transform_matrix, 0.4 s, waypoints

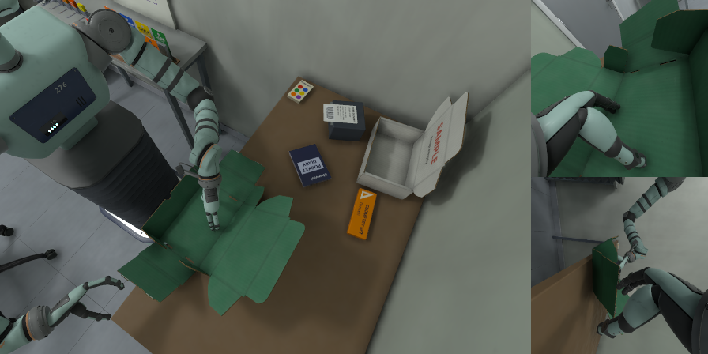R 500 -296 880, 72 31 -62, -20 95 24, 60, tips 12 3 105, 18 76 105, 3 76 105. L 540 17 795, -6 -12 -99, -74 68 -3, 81, tips 13 7 103, 18 -86 105, 4 -87 105. Base. Camera 806 -107 1574, -22 37 -90, 85 53 1
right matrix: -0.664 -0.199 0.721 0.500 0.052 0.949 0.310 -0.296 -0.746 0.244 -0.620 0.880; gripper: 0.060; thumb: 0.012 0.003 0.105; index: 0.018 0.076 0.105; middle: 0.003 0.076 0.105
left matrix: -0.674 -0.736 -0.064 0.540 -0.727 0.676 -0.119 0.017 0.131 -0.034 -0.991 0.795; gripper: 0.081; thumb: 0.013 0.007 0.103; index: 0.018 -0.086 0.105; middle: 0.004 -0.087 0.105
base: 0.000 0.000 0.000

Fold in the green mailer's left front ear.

right matrix: -0.711 -0.179 0.680 0.504 0.036 0.956 0.290 -0.283 -0.702 0.231 -0.673 0.925
left matrix: -0.753 -0.655 -0.058 0.536 -0.647 0.754 -0.112 0.034 0.117 -0.047 -0.992 0.870; gripper: 0.059; thumb: 0.013 -0.006 0.105; index: 0.017 -0.080 0.106; middle: 0.004 -0.080 0.105
